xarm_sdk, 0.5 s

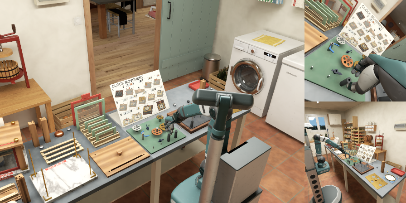R 474 -79 91, 0 0 -100, 98 -22 0, 28, tips 15 25 124, 21 68 126, 4 69 126. Base. Camera -564 890 1186, 66 -53 -53, -61 -79 3
arm.set_servo_cartesian([474.2, -79.0, 91.1, -180.0, 0.2, 77.4])
arm.set_gripper_position(246)
arm.move_thumb(15.3, 25.5, 124.2)
arm.move_index(21.5, 67.7, 125.7)
arm.move_middle(4.1, 68.6, 125.7)
base.move(0.0, 0.0, 0.0)

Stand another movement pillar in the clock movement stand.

arm.set_servo_cartesian([475.6, -77.5, 64.3, -180.0, 0.3, 77.4])
arm.move_thumb(15.4, 25.7, 124.4)
arm.move_index(21.5, 67.6, 124.8)
arm.move_middle(4.2, 68.7, 125.7)
base.move(0.1, 0.0, 0.0)
